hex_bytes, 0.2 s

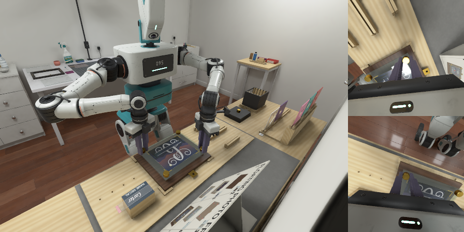R -126 559 585, 0 100 0, 60 -1 80, 24. L 152 556 603, 1 100 0, 37 0 -93, 24. Base. Camera 626, 2 53 85, 100 -3 0

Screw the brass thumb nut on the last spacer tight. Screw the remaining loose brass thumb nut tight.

7F98098018027F6D9CFEF8008008007FA804D98FFF800800800
